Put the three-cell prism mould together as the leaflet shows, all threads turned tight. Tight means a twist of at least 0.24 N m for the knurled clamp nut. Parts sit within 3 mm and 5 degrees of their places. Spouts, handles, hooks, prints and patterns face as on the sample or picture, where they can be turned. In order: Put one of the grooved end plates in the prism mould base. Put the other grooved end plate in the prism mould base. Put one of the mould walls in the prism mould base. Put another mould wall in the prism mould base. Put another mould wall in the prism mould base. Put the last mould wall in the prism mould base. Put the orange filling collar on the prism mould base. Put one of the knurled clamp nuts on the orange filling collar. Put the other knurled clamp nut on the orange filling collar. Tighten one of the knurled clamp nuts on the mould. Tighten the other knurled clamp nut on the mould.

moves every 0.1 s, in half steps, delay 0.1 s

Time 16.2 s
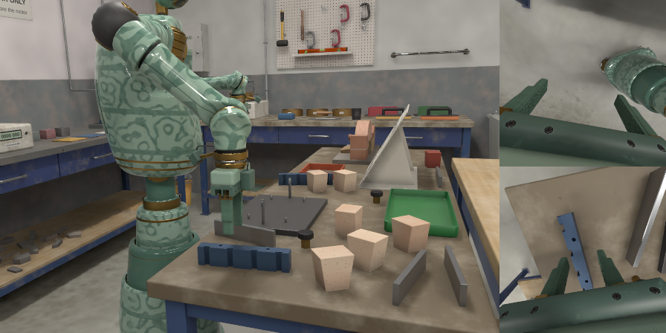C511 R488572461500600500527500596047e434470470 L484553713500600500464500407110e417500740

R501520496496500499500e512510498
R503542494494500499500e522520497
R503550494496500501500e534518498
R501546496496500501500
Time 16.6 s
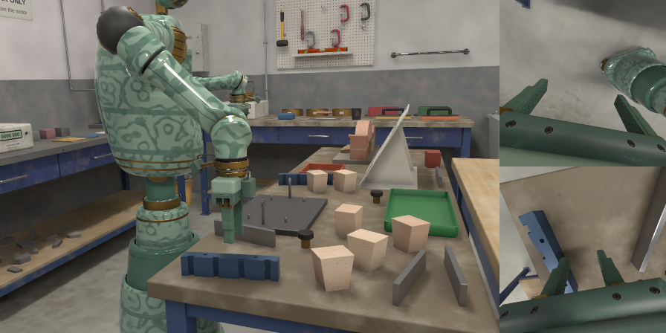C511 R489578460500600498527502596047e436472470 L484553713500600500464500407110e417500740

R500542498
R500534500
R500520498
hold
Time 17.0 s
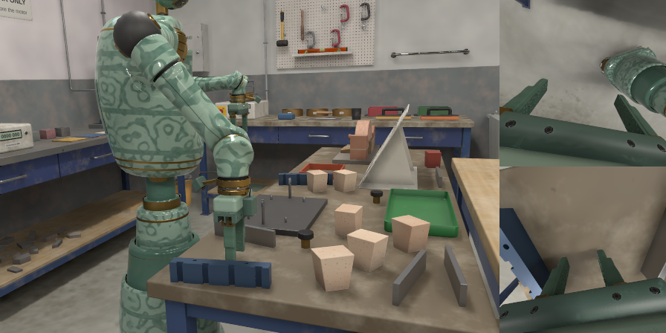C511 R489587460500600496527504596047e444475470 L484553713500600500464500407110e417500740

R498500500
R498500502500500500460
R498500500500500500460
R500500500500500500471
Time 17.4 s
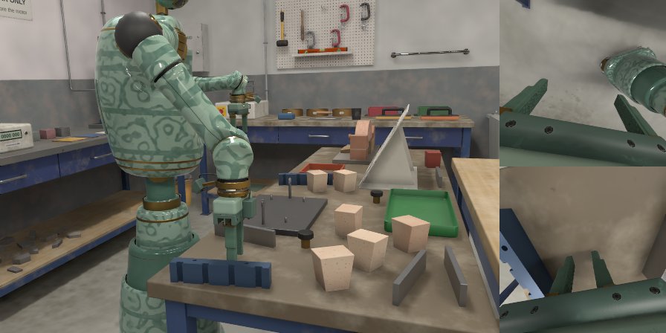C511 R489587460500600496527504596014e444475470 L484553713500600500464500407110e417500740

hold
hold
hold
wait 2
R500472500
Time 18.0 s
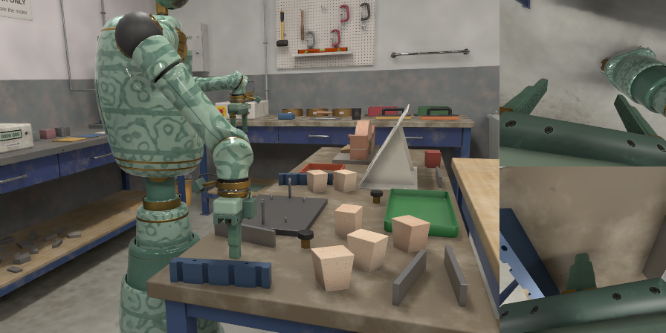C511 R489587460500600496527504596000e445475470 L484553713500600500464500407110e417500740

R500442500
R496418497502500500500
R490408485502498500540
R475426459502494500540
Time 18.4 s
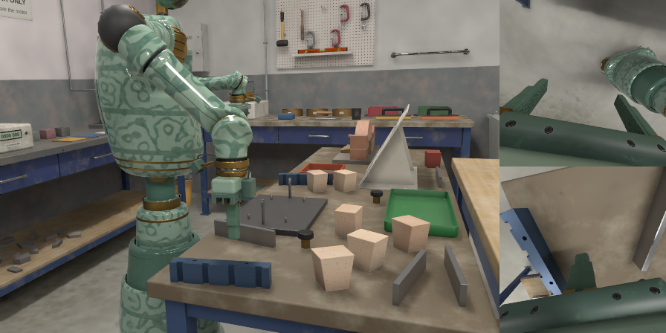C511 R488574459500600497527503596000e437471470 L484553713500600500464500407110e417500740

R459456433504492499540e449492509
R451486420504490499515e468510504
R454506423504490499500
R469526450
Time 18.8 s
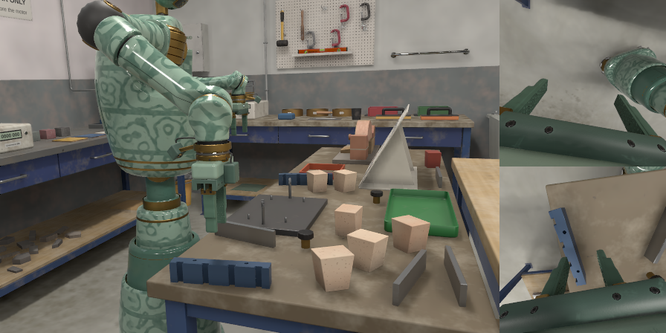C511 R480566445501600499521501598046e426469471 L484553713500600500464500407110e417500740

R487538475500498500500
R497526492
hold
R498500500
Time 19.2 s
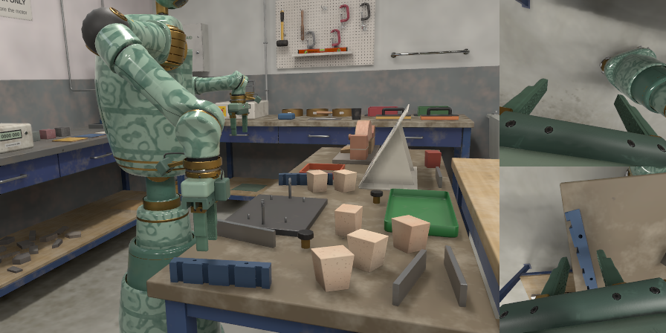C511 R477572440501600500519500598046e428473471 L484553713500600500464500407110e417500740

hold
R500504500
R500522502498498500500
R498540502494498503500
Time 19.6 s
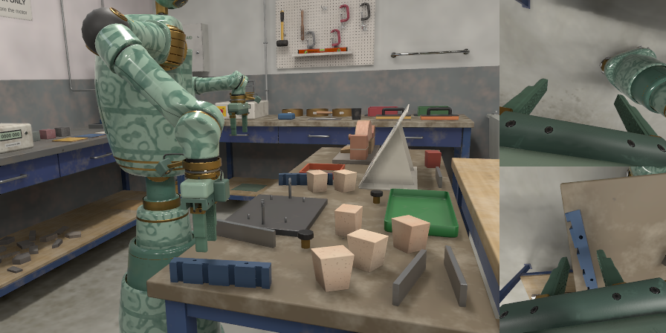C511 R477573440500600500519500598046e428473471 L484553713500600500464500407110e417500740

R498546500
R498546500496500501500
R500544500
R500538500
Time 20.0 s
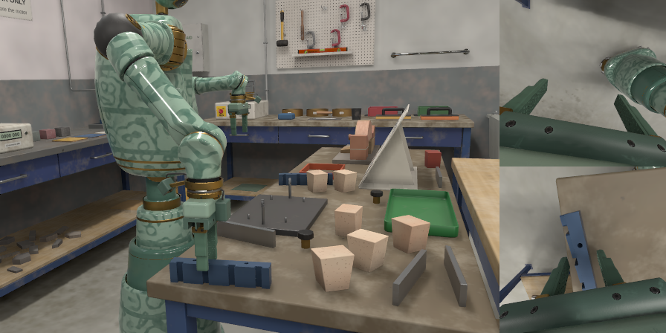C511 R477583440499600497518504598046e434475470 L484553713500600500464500407110e417500740

R500520500
hold
hold
R498500500500500500460
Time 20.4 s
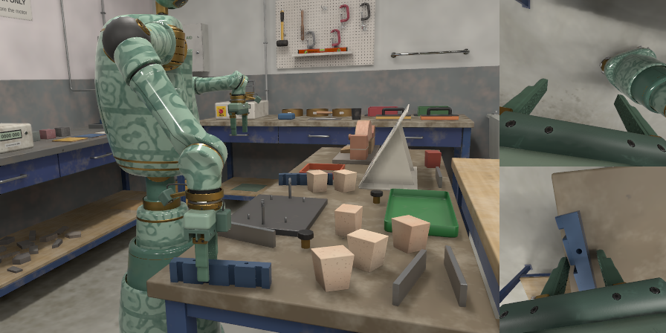C511 R477587440500600496518504598046e438477470 L484553713500600500464500407110e417500740

R500500500500500500460
R502500500500500500463
hold
hold
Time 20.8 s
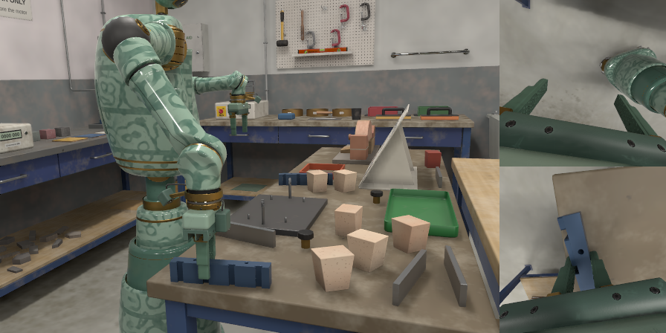C511 R477587440500600497519503598025e438477470 L484553713500600500464500407110e417500740

hold
R502472502
R502442502
R504406499
R503374506499494496500
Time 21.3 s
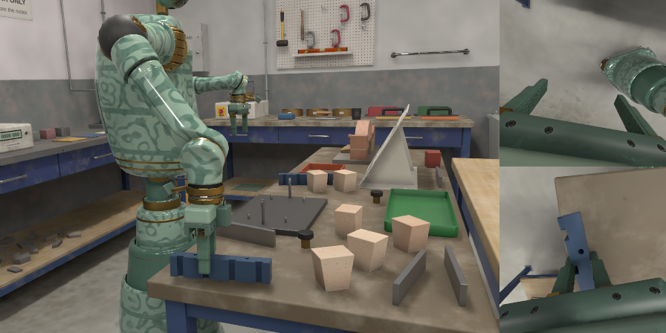C511 R477581440498600497518503598025e432473470 L484553713500600500464500407110e417500740

R511386523499474496500e437464512
R521420540499454496500
R529458553499442496500
R531476554499436496500
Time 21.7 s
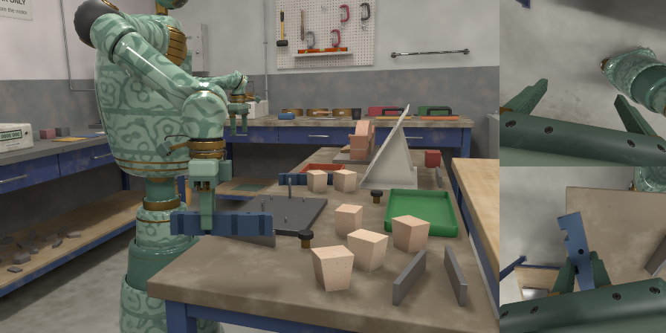C511 R478563445498600497500503600025e424468472 L484553713500600500464500407110e417500740

R530486559501436496500
R528488561501436496500e496512501
R528488561501436496500
R528488559503436496500
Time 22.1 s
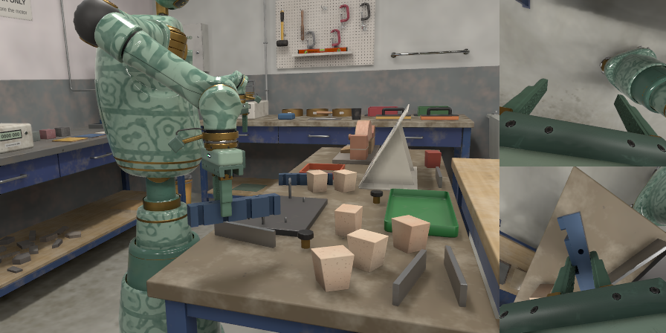C511 R485562456500600497453503588025e424468472 L484553713500600500464500407110e417500740

R528486559504436498500
R528486561502436498500
R528486561502436498500e512508496
R526488561504436499500e514510496
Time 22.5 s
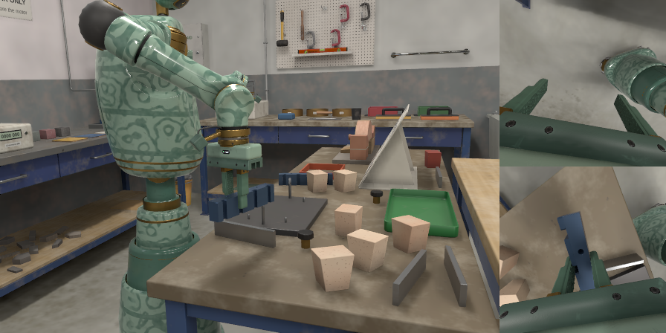C511 R491562469501600497417502555025e428469471 L484553713500600500464500407110e417500740

R526488559504436499500e518508496
R526488559504436499500e524508497
R528486561504436499500e526506497
R524488561504436499500e530506498
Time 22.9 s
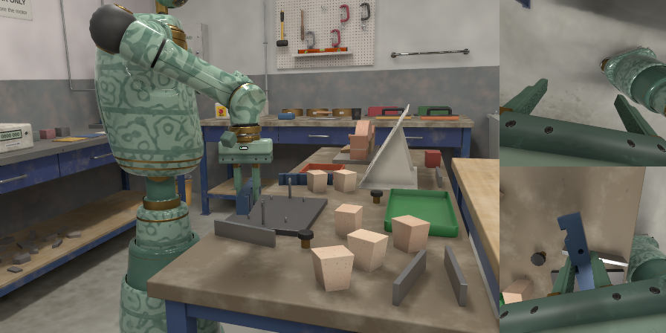C511 R497562481501600498400501508025e433471470 L484553713500600500464500407110e417500740

R526486561504436499500e532506498
R524488559504436501500e536510499
R526488559504438501500
R526488559504438501500
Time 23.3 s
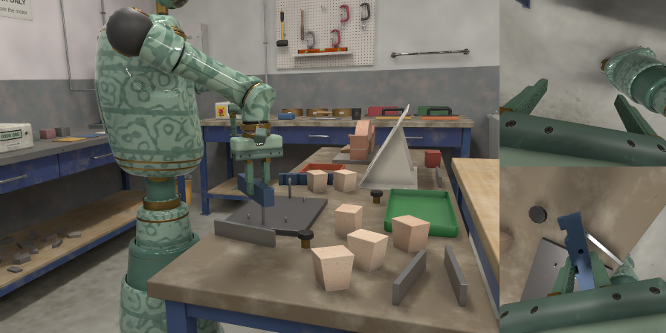C511 R503562495501600499411501455025e444474470 L484553713500600500464500407110e417500740

R526488559504436501500
R524490559504436501500
R524498557502440502500
R523508552502444502500
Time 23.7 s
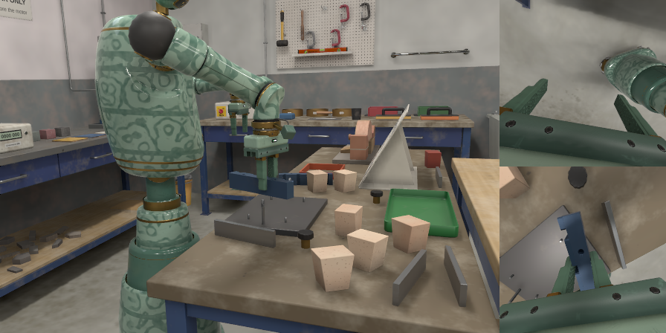C511 R508562506501600501438501422025e452475470 L484553713500600500464500407110e417500740

R515528536502460502500
R505544520500480502500
R497548506501494504500
R496540501
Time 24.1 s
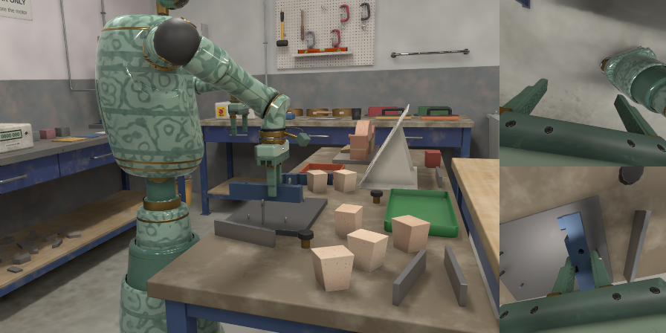C511 R512570514502600500464501407025e463479473 L484553713500600500464500407110e417500740

R496518499
hold
R496486501
R498486500500500502500
